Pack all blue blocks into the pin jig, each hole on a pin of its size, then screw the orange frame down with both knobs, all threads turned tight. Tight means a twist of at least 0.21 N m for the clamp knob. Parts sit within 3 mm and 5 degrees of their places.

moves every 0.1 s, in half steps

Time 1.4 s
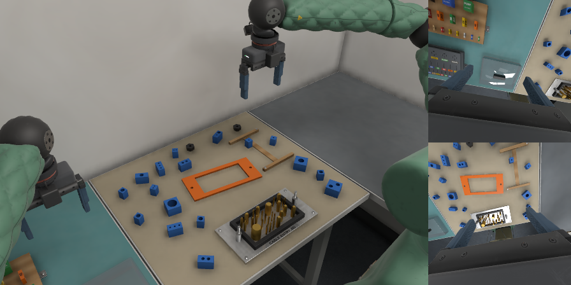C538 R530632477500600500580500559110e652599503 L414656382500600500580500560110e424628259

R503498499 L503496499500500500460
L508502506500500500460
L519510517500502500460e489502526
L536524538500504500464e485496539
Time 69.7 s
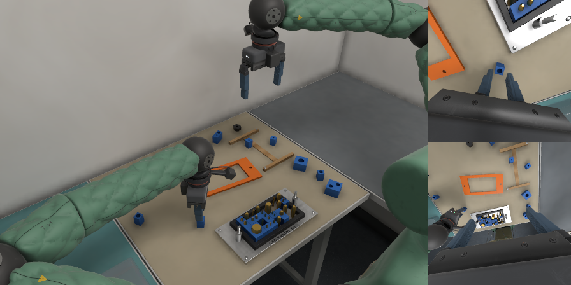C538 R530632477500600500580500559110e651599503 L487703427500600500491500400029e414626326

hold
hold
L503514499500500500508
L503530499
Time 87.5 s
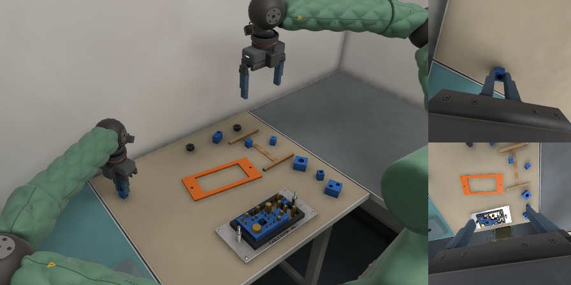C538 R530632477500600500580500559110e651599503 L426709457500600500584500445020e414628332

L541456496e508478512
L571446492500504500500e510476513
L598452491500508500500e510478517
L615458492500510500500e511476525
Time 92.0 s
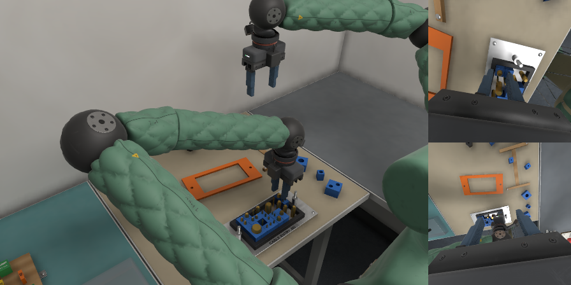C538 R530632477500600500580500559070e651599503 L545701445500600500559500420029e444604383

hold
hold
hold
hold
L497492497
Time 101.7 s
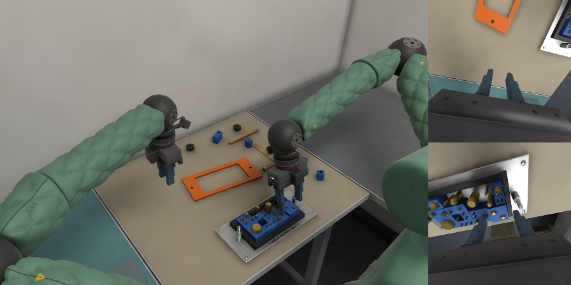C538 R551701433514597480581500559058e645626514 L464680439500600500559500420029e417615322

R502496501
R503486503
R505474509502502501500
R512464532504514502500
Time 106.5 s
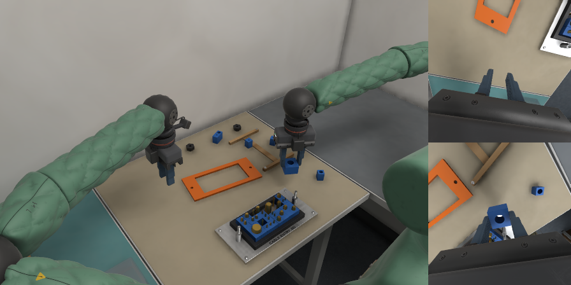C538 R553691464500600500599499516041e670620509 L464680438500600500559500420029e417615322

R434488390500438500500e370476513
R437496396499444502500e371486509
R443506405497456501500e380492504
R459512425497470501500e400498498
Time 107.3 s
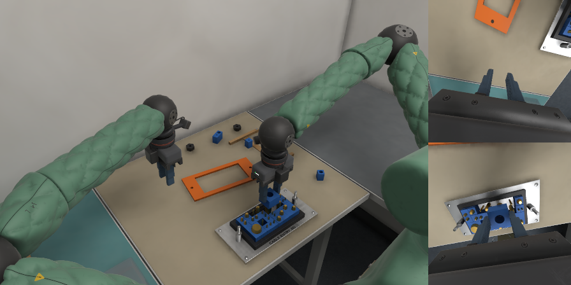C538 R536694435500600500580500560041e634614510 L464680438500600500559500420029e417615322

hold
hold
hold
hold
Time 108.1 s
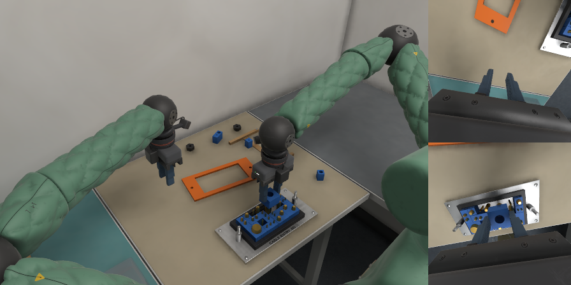C538 R536694436500600500580500559041e634615510 L464680438500600500559500420029e417615322

hold
R502504501
R502512501
R503518499
R503522499
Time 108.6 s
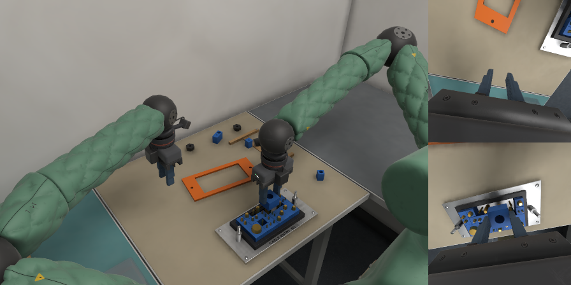C538 R536696436500600500580500559041e633616511 L464680438500600500559500420029e417615322

R503522499500498500500
R503520499
R503512499
hold
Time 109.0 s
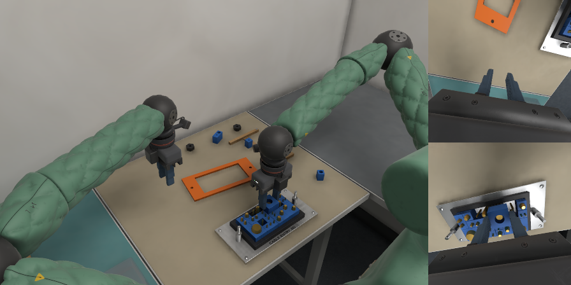C538 R536701436500600500580500560041e632619512 L464680438500600500559500420029e417615322

hold
hold
R503496499500500500510
R503498499500500500509
hold
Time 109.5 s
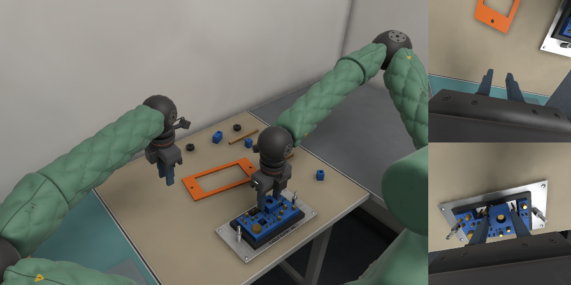C538 R535701435500600500580500560049e631619512 L464680438500600500559500420029e417615322

R509496504
R503492508
R495484515e503496499
R486478537500506500500e513498499
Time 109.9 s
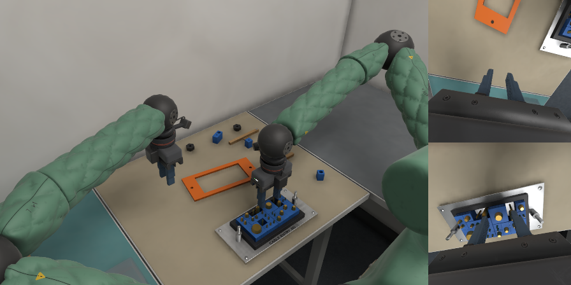C538 R535700437500600500580500560050e633618511 L464680439500600500559500420029e417615322

R475478568500516500500e523508503
R465482594500528500500e524514506
R458486610500538500500e517512505
R457490619500546500500e509512504
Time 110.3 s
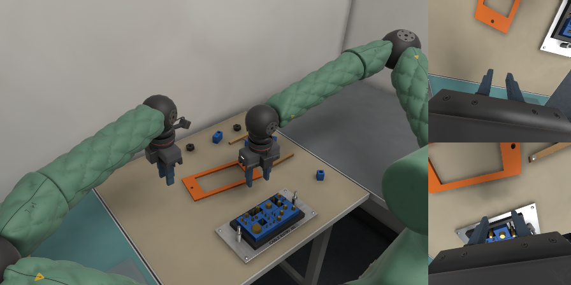C538 R528696456501600499590500543050e638619512 L464680438500600500559500420029e417615322

R456492620502550501500e501512503
R455496618502552501500e492512503
R454498620502554501500e483512504
R455500618502554501500e474512504
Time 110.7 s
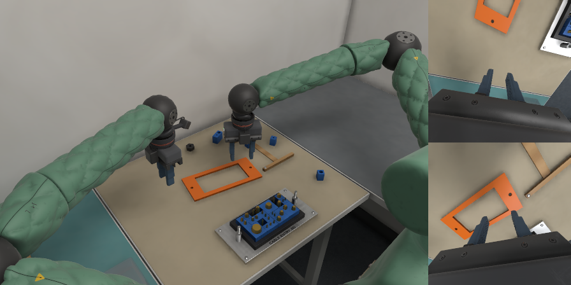C538 R519696480501600499599499510050e639620512 L464680438500600500559500420029e417615322

R454502620502554501500e466512503
R453506621502552501500e459518504
R452508619502548501500e453520503
R455512613502542501500e446522503
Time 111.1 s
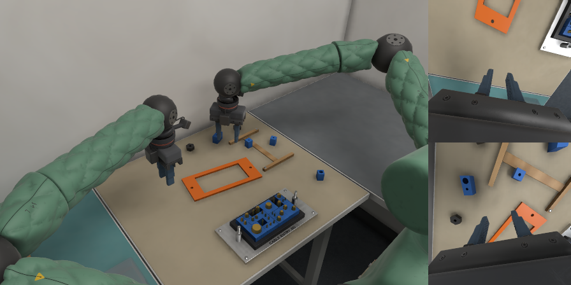C538 R507697509501600499594499467050e632622513 L464680438500600500559500420029e417615322

R461516605504534502500e446526503
R470518579504520502500e453528503
R481516548502508501500e462526503
R490512522
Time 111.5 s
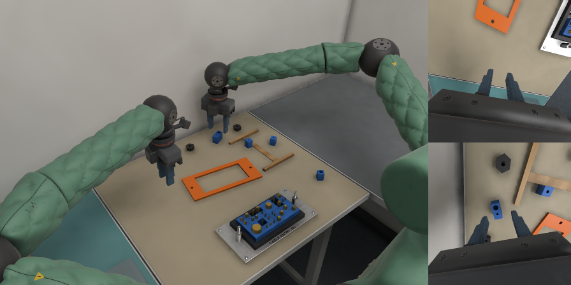C538 R500701527501600499587499451050e625626513 L464680438500600500559500420029e417615321

hold
hold
R503496499
hold
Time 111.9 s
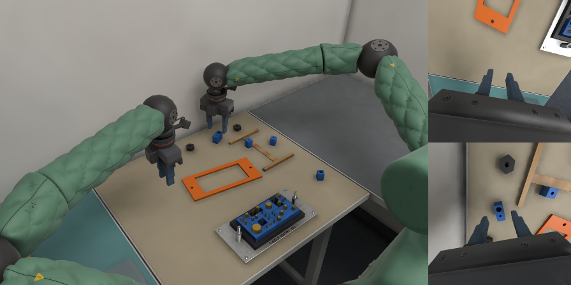C538 R500702528500600500587500452050e624627513 L464680438500600500559500420029e417615321

R502506501500500500487
R502522501
R503530499
R503524499
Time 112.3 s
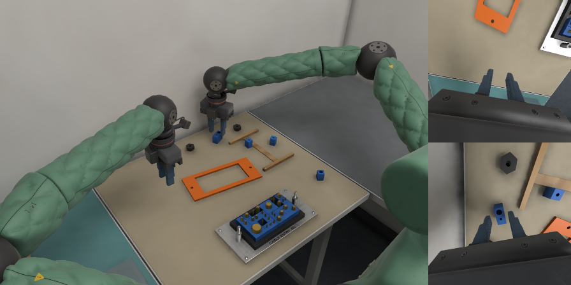C538 R500706529501600500587499452037e624629514 L464680438500600500559500420029e417615321

R503514499
hold
hold
hold
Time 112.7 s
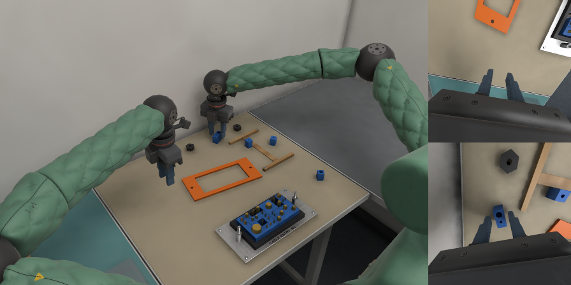C538 R500709528501600500587499452037e624630514 L464680438500600500559500420029e417615321

hold
R503498499502500501463
hold
hold
hold
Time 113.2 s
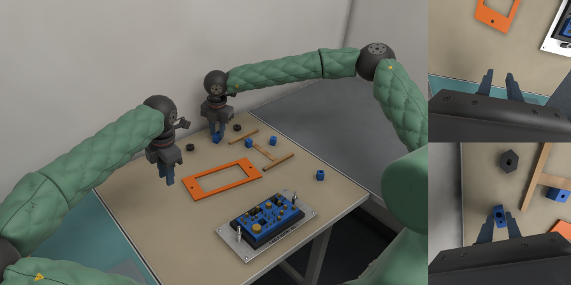C538 R500709528500600501587500452027e624630514 L464680438500600500559500420029e417615321

hold
hold
R503494499
R504482495
R506466485
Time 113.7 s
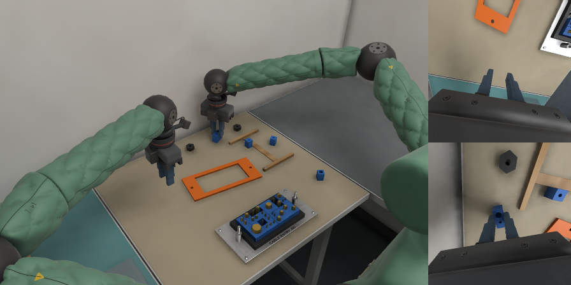C538 R500708528500600501587500452020e624629514 L464680438500600500559500420029e417615321

R513450455499504502500e502478495
R523442423499508502500e512466492
R531442395500512500500e517466492
R535456380498516499500e515470491
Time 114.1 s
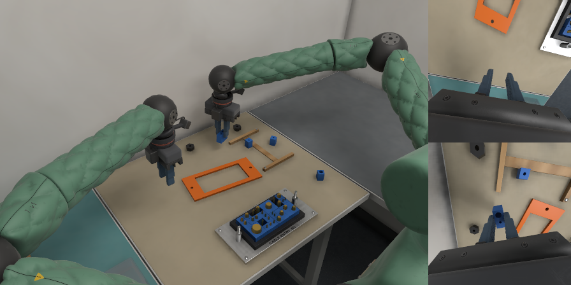C538 R505696509500600501584501445020e630621512 L464680438500600500559500420029e417615321

R537468372498518499500e513472490
R536476374498520499500e506476492
R536480367498520499500e500474491
R537486370498520499500e493474490
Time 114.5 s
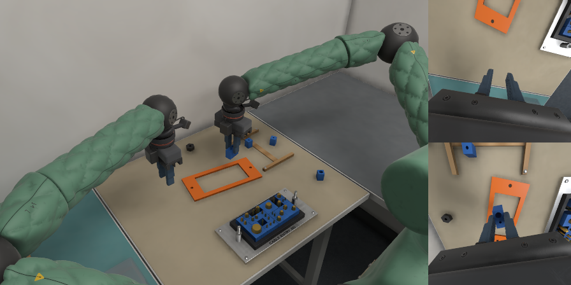C538 R511691485500600501576501435020e634613509 L464680438500600500559500420029e417615321

R538490368498520499500e488474488
R538494368498518499500e481474487
R536496367498518499500e473474486
R536500369500518500500e467474486
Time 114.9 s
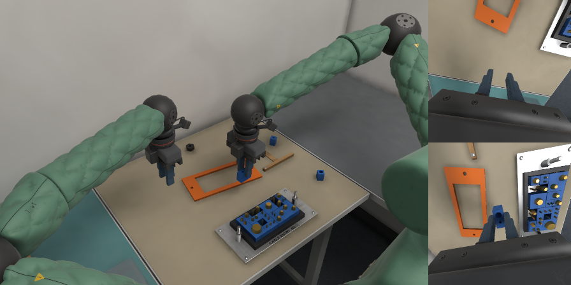C538 R520690453500600501565500424020e631605506 L464680438500600500559500420029e417615322

R535506380500514500500e463478486
R531510394497510501500e460484487
R523512423
R514512458
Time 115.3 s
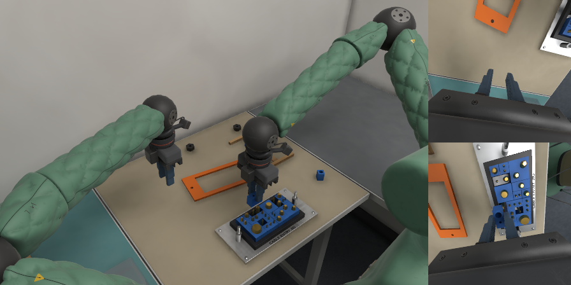C538 R525692434500600501560501420020e624599502 L464680438500600500559500420029e417615322

R508508482
hold
R501498498
hold
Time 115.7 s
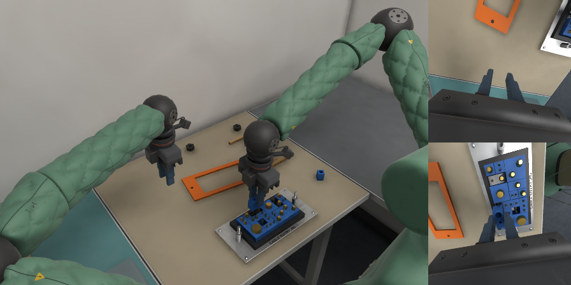C538 R526694432500600500560500420020e623600502 L464680438500600500559500420029e417615322

hold
hold
R504504502
R504512500501500498500
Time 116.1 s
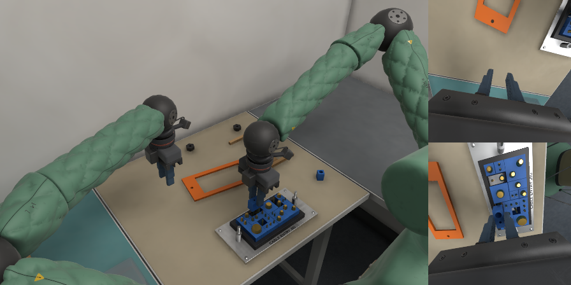C538 R526695432500600500560500420020e622600502 L464680438500600500559500420029e417615322

R503518499
R501520498
R503520499
R503520499
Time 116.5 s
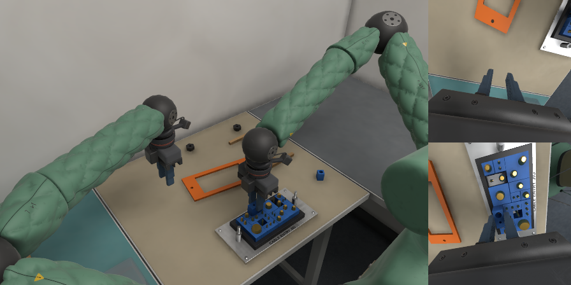C538 R526699432501600500560500420020e620602503 L464680438500600500559500420029e417615322

R503512499
hold
hold
hold
R503496499500498500517
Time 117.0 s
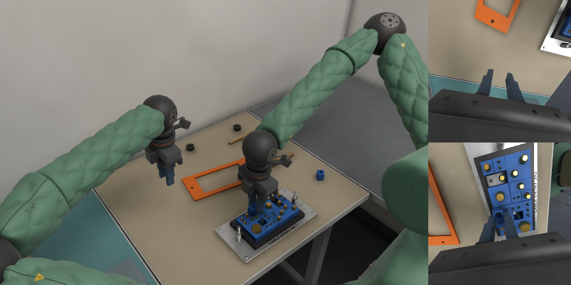C538 R526701431501600500560500420020e619603503 L464680438500600500559500420029e417615322

hold
hold
hold
hold
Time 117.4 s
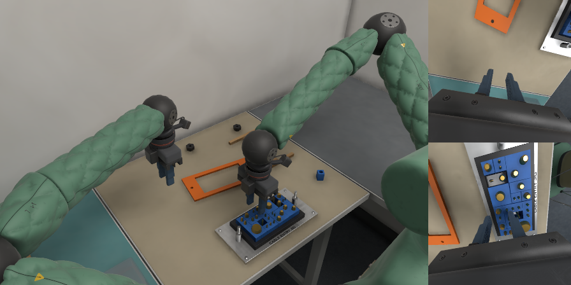C538 R526701431501600500561500420037e619603503 L464680438500600500559500420029e417615322

hold
R507492503e506500501
R516482509
R535476524499494502500
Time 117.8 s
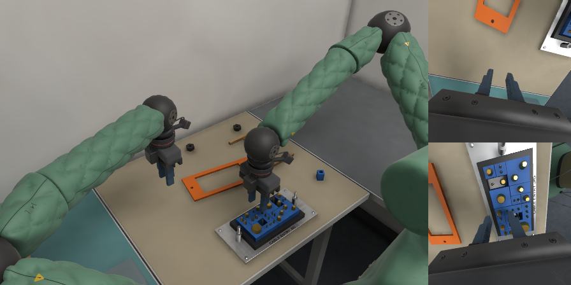C538 R528699433501600500561500421037e622602503 L464680438500600500559500420029e417615322

R563476545499480502500
R586480564500466500500e619530522
R599486574500454500500e639538517
R602492577500446500500e649556515
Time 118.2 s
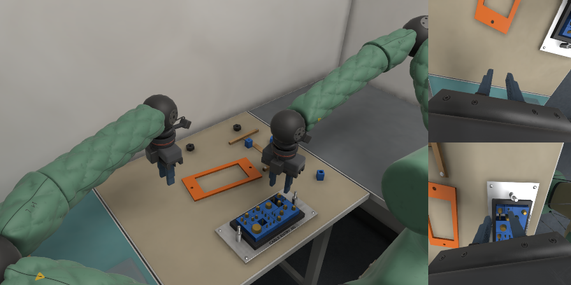C538 R544695445500600500578500438037e649607507 L464680439500600500559500420029e417615322

R603500578500442500500e651564505
R605504579500442500500
R605506579503444499500
R600512575503450499500e635572476
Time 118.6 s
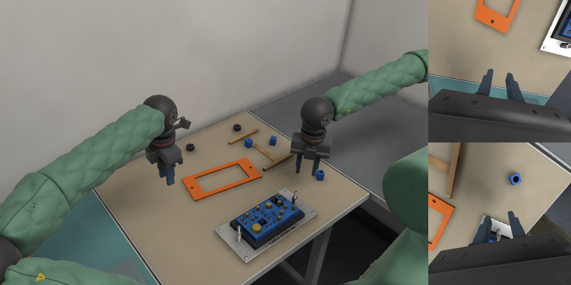C538 R569697465499600500598501481037e684622506 L464680438500600500559500420029e417615322

R592518569501458498500e620566470
R571520553501472498500e587556475
R541520531e545536487
R518514514e517516496
